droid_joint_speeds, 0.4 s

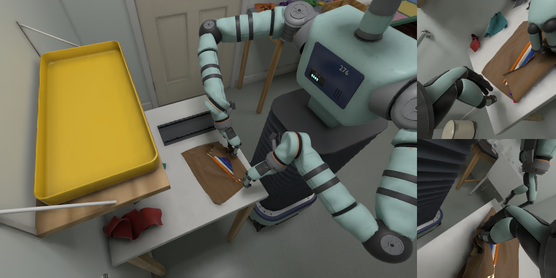R joints 77 48 -88 105 110 -44 -28, 395 -29 33, -1 0 -100, -19 98 0, 0, tips 12 33 104, 18 43 105, 3 41 104. L joints 47 48 -61 133 58 -116 123, 399 120 52, -1 -3 -100, -100 -4 1, 10, tips 13 -27 104, 18 -50 106, 3 -51 105. Torso joints 228. Base. Camera 676 337 709, -26 -53 -80, -91 40 3

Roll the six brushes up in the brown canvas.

[0.00, 0.00, 0.00, 0.00, 0.00, 0.00, 0.00, 1.00, 0.000, 0.000, 0.000, 0.000, 0.000, 0.000, 0.000, 0.000, 0.000, 0.00, 0.23, 0.02, -0.03, -0.15, 0.88, -0.81, 1.00, -0.002, -0.013, 0.000, 0.000, 0.019, 0.001, 0.000, 0.022, -0.002, 0.000, 0.000, 0.000, 0.000]
